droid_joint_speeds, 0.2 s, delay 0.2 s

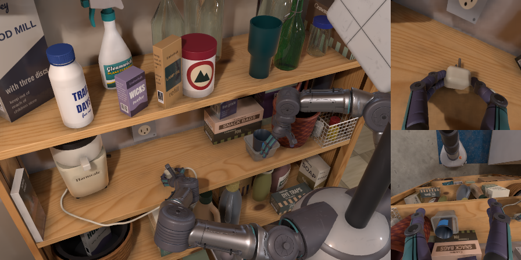R joints 155 -2 52 84 -18 -79 -37, 274 18 184, 0 0 -100, 0 100 0, 83, tips 0 -50 96, 8 49 97, -8 49 97. L joints 127 65 30 113 15 36 26, 441 299 23, 87 3 -49, 17 -96 24, 33, tips 0 25 96, 8 -18 97, -8 -20 96. Torso joints 506. Camera -321 539 927, 69 -30 -67, -39 -92 0

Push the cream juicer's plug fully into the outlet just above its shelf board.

[0.01, 0.01, 0.00, 0.03, 0.00, 0.01, 0.00, 0.00, 0.000, 0.000, 0.000, 0.000, 0.000, 0.000, 0.000, 0.000, 0.000, 0.35, -0.47, -0.25, -0.06, 0.16, 0.34, -0.54, 0.81, 0.000, -0.059, -0.075, 0.000, 0.060, -0.046, 0.000, 0.060, -0.050, 0.000]
